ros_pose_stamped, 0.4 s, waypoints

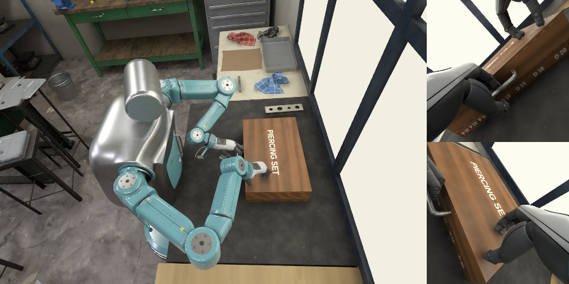R 500 -83 105, 0 1 -100, 87 49 0, 49, tips 14 15 125, 21 78 125, 4 79 125. L 414 70 54, 38 0 -92, -92 -1 -38, 21, tips 15 -29 125, 21 -64 125, 4 -65 125. Base. Camera 460 -613 1005, -13 63 -77, 99 5 -12
right_pose: {position: {x: 0.4999, y: -0.0832, z: 0.1047}, orientation: {x: -0.503, y: -0.864, z: -0.002, w: 0.003}}
right_gripper: {position: 0.0486}
right_thumb: {thumb_x: 0.0142, thumb_y: 0.0148, thumb_z: 0.1249}
right_index: {index_x: 0.0213, index_y: 0.0782, index_z: 0.1249}
right_middle: {middle_x: 0.0039, middle_y: 0.0786, middle_z: 0.1254}
left_pose: {position: {x: 0.4145, y: 0.0695, z: 0.0543}, orientation: {x: -0.697, y: 0.691, z: -0.136, w: 0.138}}
left_gripper: {position: 0.0207}
left_thumb: {thumb_x: 0.0153, thumb_y: -0.0286, thumb_z: 0.1247}
left_index: {index_x: 0.0209, index_y: -0.0636, index_z: 0.1253}
left_middle: {middle_x: 0.0040, middle_y: -0.0649, middle_z: 0.1252}
base: {forward: 0.0000, left: 0.0000, turn_left: 0.000}

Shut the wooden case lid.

right_pose: {position: {x: 0.4995, y: -0.0842, z: 0.0957}, orientation: {x: -0.505, y: -0.863, z: -0.003, w: 0.003}}
right_gripper: {position: 0.0332}
right_thumb: {thumb_x: 0.0181, thumb_y: 0.0199, thumb_z: 0.1239}
right_index: {index_x: 0.0214, index_y: 0.0779, index_z: 0.1249}
right_middle: {middle_x: 0.0042, middle_y: 0.0789, middle_z: 0.1257}
left_pose: {position: {x: 0.4173, y: 0.0693, z: 0.0652}, orientation: {x: -0.696, y: 0.691, z: -0.136, w: 0.138}}
left_gripper: {position: 0.0219}
left_thumb: {thumb_x: 0.0156, thumb_y: -0.0287, thumb_z: 0.1247}
left_index: {index_x: 0.0211, index_y: -0.0640, index_z: 0.1244}
left_middle: {middle_x: 0.0040, middle_y: -0.0683, middle_z: 0.1260}
base: {forward: -0.0001, left: -0.0001, turn_left: 0.000}
